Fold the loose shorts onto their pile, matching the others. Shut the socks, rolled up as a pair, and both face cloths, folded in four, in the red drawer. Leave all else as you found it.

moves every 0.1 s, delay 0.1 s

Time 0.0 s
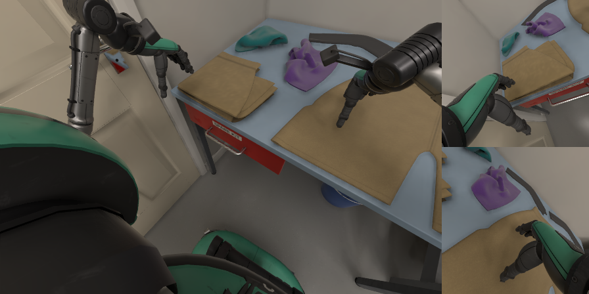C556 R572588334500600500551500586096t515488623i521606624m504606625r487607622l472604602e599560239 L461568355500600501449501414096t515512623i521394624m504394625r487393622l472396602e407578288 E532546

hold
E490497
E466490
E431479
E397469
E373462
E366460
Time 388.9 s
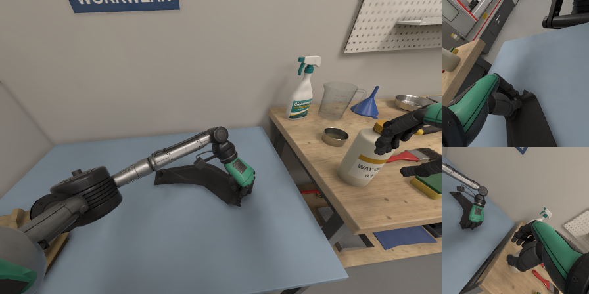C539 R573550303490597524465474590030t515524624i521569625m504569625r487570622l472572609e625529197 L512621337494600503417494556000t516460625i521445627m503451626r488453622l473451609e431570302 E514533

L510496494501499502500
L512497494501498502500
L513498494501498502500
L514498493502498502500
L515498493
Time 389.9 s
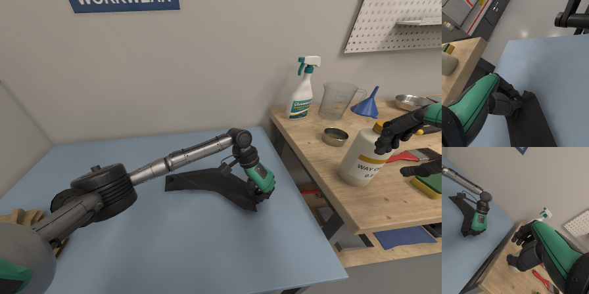C539 R573550303490597524465474590030t515524624i521569625m504569625r487570622l472572609e625529197 L524619331487599507415486551000t516459625i521445627m503451626r488453622l473451609e439570303 E514533

hold
hold
L498494501497500495500
L496489502495500490500
L494487504493500487500
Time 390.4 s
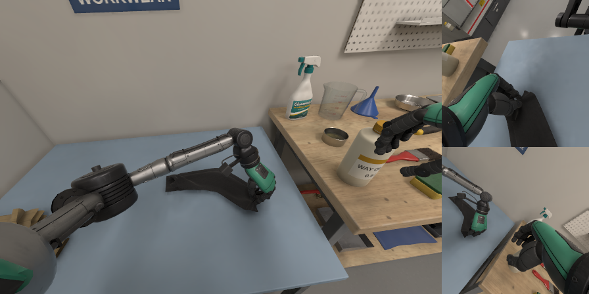C539 R573550303490596524465474590030t515524624i521569625m504569625r487570622l472572609e625529197 L524618332491600505415490551000t516459625i521445627m503451626r488453622l473451609e437571303 E514533

L494489503492500487500
L493491504492500488500
L493493504492500488500
L492494505492500488500
L491495505492500487500
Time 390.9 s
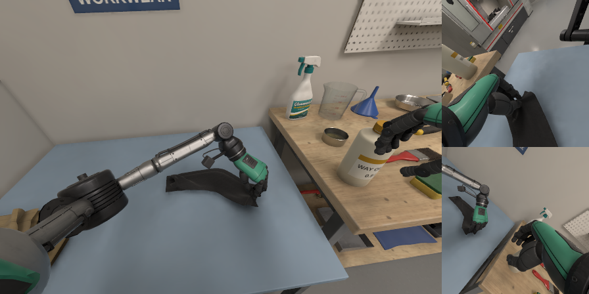C539 R573550303490596524465474590030t515524624i521569625m504569625r487570622l472572609e625529197 L521613333513599492416515551000t516459625i521445627m503451626r488453622l473451609e432574300 E514533

L490496506493500487500
L489497507493500488500
L489497507492500488500
L489498507492500488500e498504497
L489501507492500488500e499504497
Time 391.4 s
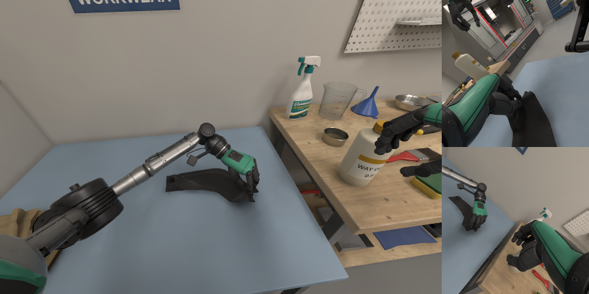C539 R573550303490597524465474590030t515524624i521569625m504569625r487570622l472572609e625529197 L517611336534592480422540548000t516459625i521444627m503450626r488453622l473451609e430577297 E514533

L488502507492500488500
L488504507492500487500
L487505507492500488500i497530485
L488507507492500488500
L489508507493500488500
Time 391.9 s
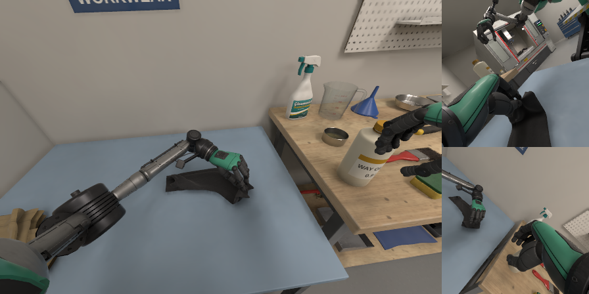C539 R573550303490597524465474590030t515524624i521569625m504569625r487570622l472572609e625529197 L512612339553579468433562541000t517458625i522444627m503451626r488453622l473451609e432580296 E514533

L490510507494500490500
L491511506495500492500
L493512505495500492500
L494513504495500493500
L496509502497500496500
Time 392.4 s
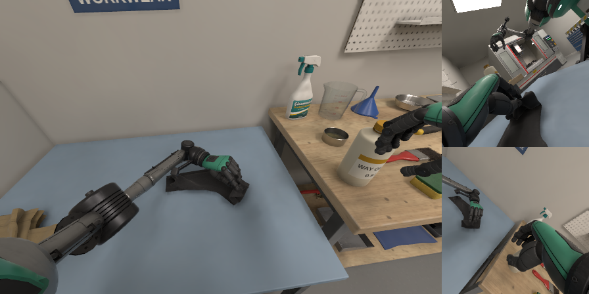C539 R573550303490597524465474590030t515524624i521569625m504569625r487570622l472572609e625529197 L507617342566564461445577533000t517458625i522444627m503452626r488453622l473451609e441579298 E514533

hold
hold
hold
hold
hold
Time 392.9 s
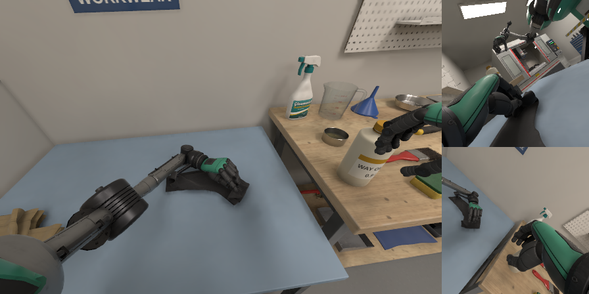C539 R573550303490597524465474590030t515524624i521569625m504569625r487570622l472572609e625529197 L507618342567563460446578533000t517458625i522444627m503452626r488453622l473451609e443579298 E514533

Lt502469483i497522490m502507495r499496500l499496501
Lt499493495i499505496m501494498r499489500l500492500
Lt498511499i498493498m501487500r500485500l499486501
Lt497514500i498491498m500486499r501489500l500485500
Lt497516501i498491499m500487500r501492500l500490500
Lt499508501i500496500m500494500
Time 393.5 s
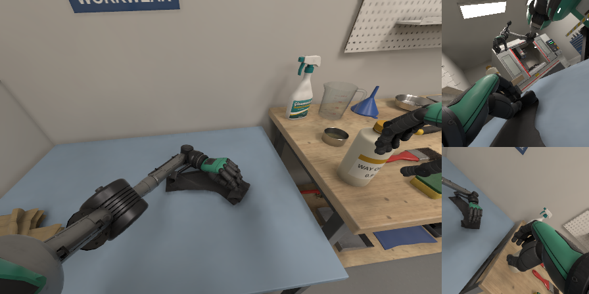C539 R573550303490597524465474590030t515524624i521569625m504569625r487570622l472572609e625529197 L507618342567563460446578533019t515470624i521436625m504436625r488438622l472434610e443579298 E514533

Lt500502500m500499500
Lt500498500i500501500
Lt500498500i500501500
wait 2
L493493504501501502500t500503500i500497500m500497500r500497500l500497500
L488487507503501505500t500509500i500492500m500492500r500491500l500491500
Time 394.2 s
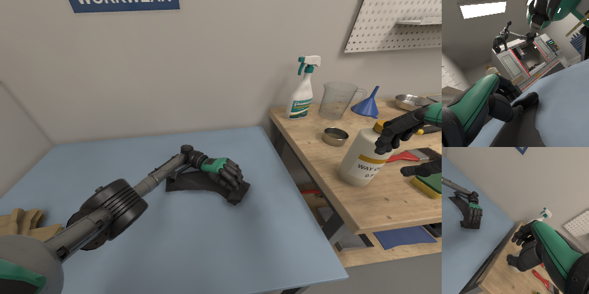C539 R573550303490597524465474590030t515524624i521569625m504569625r487570622l472572609e625529197 L506618342566564460446577533022t515471624i521435625m504435625r488435622l472433610e442578299 E514533

L490484507506500509500t500510500i500491500m500491500r500490500l500490500
L497486502508500513500
L501487499510500515500
L502488497510500516500e475493499
L503490497510500517500
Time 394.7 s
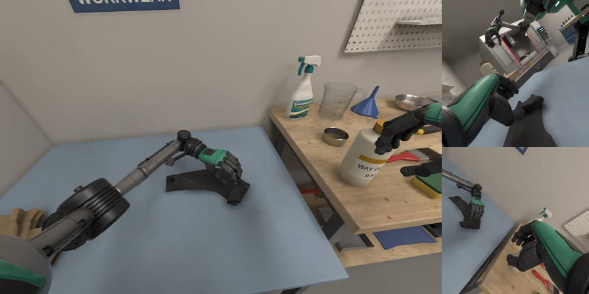C539 R573550303490597524465474590030t515524624i521569625m504569625r487570622l472572609e625529197 L503611344550581470431558543040t515481624i521426625m504426625r488425622l472423610e431577298 E514533

L503491498510500517500
L503492498511500516500
L503494498511500516500
L504496497511500516500
L505496497510500517500
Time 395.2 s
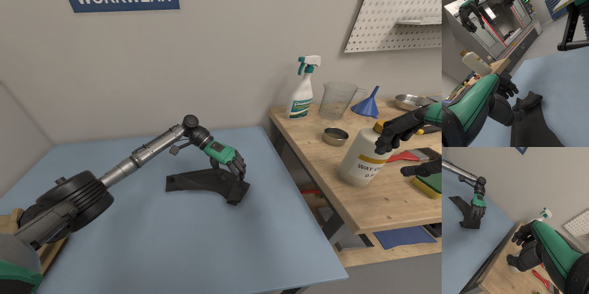C539 R573550303490597524465474590030t515524624i521569625m504569625r487570622l472572609e625529197 L504609343523596486418527550040t515481624i521426625m504426625r488425622l472423610e425571300 E514533

L507497496510500517500
L509497495511500517500
L510498494511500516500
L510497494511500516500
L511498493510500516500e511487509
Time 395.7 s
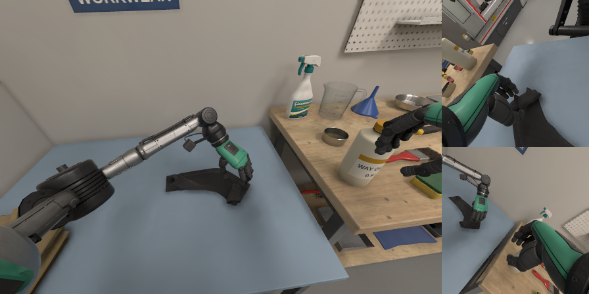C539 R573550303490597524465474590030t515524624i521569625m504569625r487570622l472572609e625529197 L507608342494600504415493552040t515481624i521426625m504426625r488425622l472423610e428566303 E514533

L511499492510500517500
L512500492510500517500
L512500492510500516500
L509499495507500510500
hold
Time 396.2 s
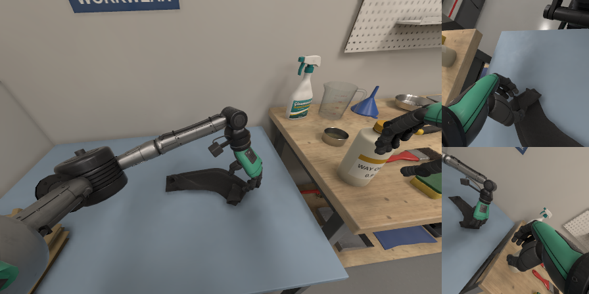C539 R573550303490597524465474590030t515524624i521569625m504569625r487570622l472572609e625529197 L512608339469593519420463548040t515481624i521426625m504426625r488425622l472423610e436561307 E514533

hold
hold
hold
L501508501500502501500
L502517503501503502500
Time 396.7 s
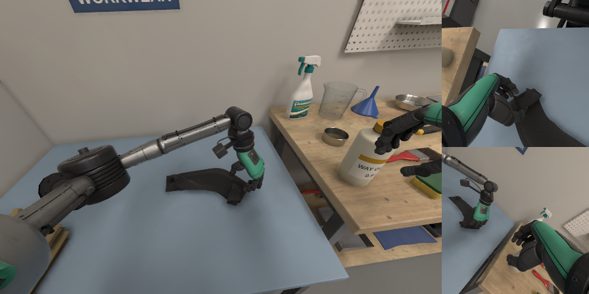C539 R573550303490597524465474590030t515524624i521569625m504569625r487570622l472572609e625529197 L512608339468593520421462549040t515481624i521426625m504426625r488425622l472423610e436561307 E514533

L502522503501504502500
L502521502501503502500
L500521501501502501500
L500520500
L500513500
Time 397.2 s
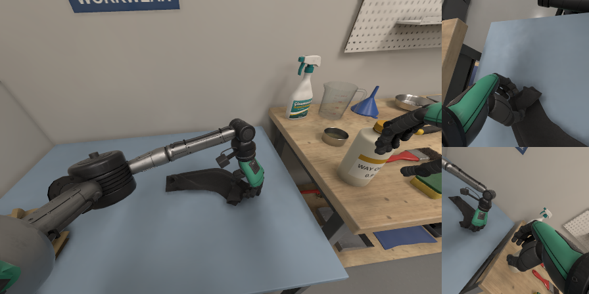C539 R573550303490597524465474590030t515524624i521569625m504569625r487570622l472572609e625529197 L512619340466591522424460551040t515481624i521426625m504426625r488425622l472423610e439565306 E514533

hold
hold
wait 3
L500501499
L500503499500500501500
L500504500
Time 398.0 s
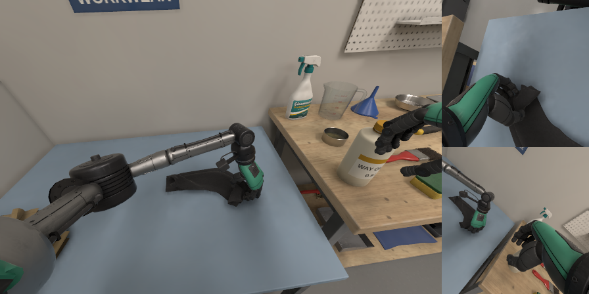C539 R573550303490597524465474590030t515524624i521569625m504569625r487570622l472572609e625529197 L512621340466591523424459551040t515481624i521426625m504426625r488425622l472423610e439566306 E514533

L500504500
L500503500
hold
L500500500i500498501
Lm500500501
hold
L499500500i500497500
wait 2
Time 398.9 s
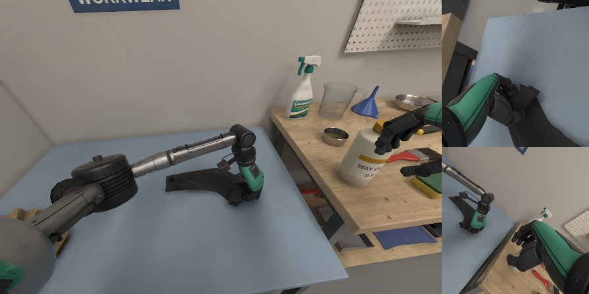C539 R573550303490597524465474590030t515524624i521569625m504569625r487570622l472572609e625529197 L512622340466591523425459551040t515481624i521426625m504426626r488425622l472423610e440566306 E514533

L499501501t500497501i500501501m500503500r500503500l500501500
L497501502t500492500i500508500m500509499r500509500l500507500
L496502502501500499500t500488500i500511500m500513500r500513500l500511500
L496502502t500487500i500513500m500512500r500513500l500511500
L497500502500500499500t500489500i500510500m500505500r500506500l500511500
L497499503499500499500t500496500i500505500m500505500r500505500l500506500
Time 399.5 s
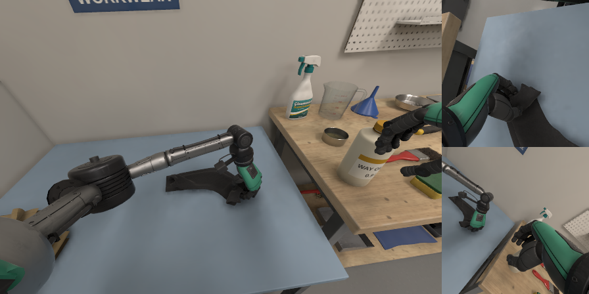C539 R573550303490597524465474590030t515524624i521569625m504569625r487570622l472572609e625529197 L511622341467591523424460551014t515468625i521440626m504439626r488439622l472436610e438566305 E514533

L497499503498500497500m500501500r500504500l500506500
L497499502497500496500t501493498i500505499m500504499r500508500l500507500
L497498502496500495500t501497500i500502500m500502500r500501499l500501500
L497498502496500494500t501493498i500504499m500502499r500504499l500504499
L497498502495500493500t500498500i500501500m500501500r500497499l500497499
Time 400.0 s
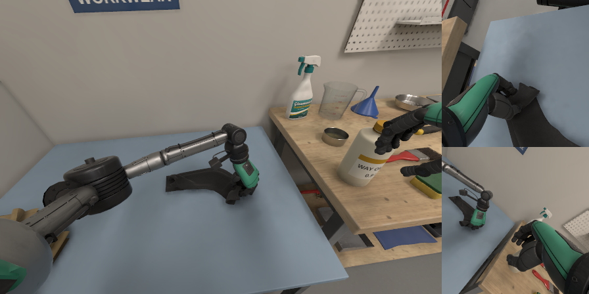C539 R573550303490597524465474590030t515524624i521569625m504569625r487570622l472572609e625529197 L510622342474595518422468553009t515465625i521442626m504442626r488444621l472443610e436567305 E514533

L497498501495500493500r500498500
L498498501494500492500
L498498501495500492500i500501499
L499498501496500495500t500497499m500502499
Li500502499
